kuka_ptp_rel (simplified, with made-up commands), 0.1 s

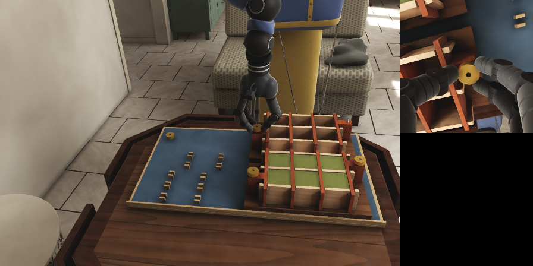R joints 107 27 -122 92 -66 14 -95, 838 -158 873, 0 0 -100, -35 -94 0, 18, tips 0 -21 176, 15 20 178, -15 20 178. Torso joints 653. Camera 1769 -151 1493, -81 -16 -57, -14 99 -8

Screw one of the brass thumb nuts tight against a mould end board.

PTP_REL {A1 -0.69, A2 0.29, A3 0.98, A4 -0.16, A5 -0.72, A6 -0.43, A7 10.84}
GRIP(3.4)
SET_torso({t1 1.5})
